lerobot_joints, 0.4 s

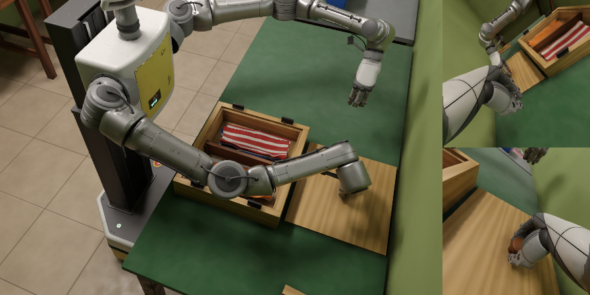R joints 70 20 -47 52 84 -68 -41, 791 -14 28, 0 0 -100, 25 97 0, 26, tips 15 29 134, 25 71 135, 6 71 135, -11 72 131. L joints 79 55 -63 65 122 -79 -64, 738 273 158, 0 0 -100, -2 100 0, 4, tips 17 -40 134, 25 -61 135, 7 -61 135, -11 -61 131. Torso joints 622. Base. Camera 648 -794 1064, -22 59 -77, 93 36 1
{"right_j1.pos": 70.3, "right_j2.pos": 19.7, "right_j3.pos": -46.8, "right_j4.pos": 52.4, "right_j5.pos": 84.0, "right_j6.pos": -67.6, "right_j7.pos": -40.5, "right_grip.pos": 25, "right_thumb_x.pos": 15.0, "right_thumb_y.pos": 28.8, "right_thumb_z.pos": 134.1, "right_index_x.pos": 24.7, "right_index_y.pos": 71.0, "right_index_z.pos": 135.3, "right_middle_x.pos": 6.4, "right_middle_y.pos": 70.9, "right_middle_z.pos": 135.4, "right_ring_x.pos": -11.3, "right_ring_y.pos": 71.8, "right_ring_z.pos": 131.2, "left_j1.pos": 79.0, "left_j2.pos": 54.6, "left_j3.pos": -63.2, "left_j4.pos": 64.8, "left_j5.pos": 121.7, "left_j6.pos": -79.4, "left_j7.pos": -64.1, "left_grip.pos": 4, "left_thumb_x.pos": 16.8, "left_thumb_y.pos": -40.4, "left_thumb_z.pos": 134.3, "left_index_x.pos": 24.7, "left_index_y.pos": -60.5, "left_index_z.pos": 135.5, "left_middle_x.pos": 6.7, "left_middle_y.pos": -60.8, "left_middle_z.pos": 135.2, "left_ring_x.pos": -11.4, "left_ring_y.pos": -61.1, "left_ring_z.pos": 131.0, "t1.pos": 621.5, "forward.pos": 0.0, "left.pos": 0.0, "turn_left.pos": 0.0}

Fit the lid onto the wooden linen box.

{"right_j1.pos": 70.3, "right_j2.pos": 19.6, "right_j3.pos": -46.8, "right_j4.pos": 52.4, "right_j5.pos": 84.0, "right_j6.pos": -67.6, "right_j7.pos": -40.5, "right_grip.pos": 6, "right_thumb_x.pos": 15.2, "right_thumb_y.pos": 37.4, "right_thumb_z.pos": 132.3, "right_index_x.pos": 24.7, "right_index_y.pos": 64.4, "right_index_z.pos": 135.4, "right_middle_x.pos": 6.4, "right_middle_y.pos": 66.5, "right_middle_z.pos": 134.7, "right_ring_x.pos": -11.2, "right_ring_y.pos": 63.5, "right_ring_z.pos": 131.2, "left_j1.pos": 79.0, "left_j2.pos": 54.6, "left_j3.pos": -63.2, "left_j4.pos": 64.8, "left_j5.pos": 121.7, "left_j6.pos": -79.4, "left_j7.pos": -64.1, "left_grip.pos": 4, "left_thumb_x.pos": 17.1, "left_thumb_y.pos": -39.7, "left_thumb_z.pos": 134.0, "left_index_x.pos": 24.8, "left_index_y.pos": -61.0, "left_index_z.pos": 135.2, "left_middle_x.pos": 6.6, "left_middle_y.pos": -60.6, "left_middle_z.pos": 135.1, "left_ring_x.pos": -11.4, "left_ring_y.pos": -61.6, "left_ring_z.pos": 131.0, "t1.pos": 621.5, "forward.pos": -0.2, "left.pos": 0.1, "turn_left.pos": 0.0}
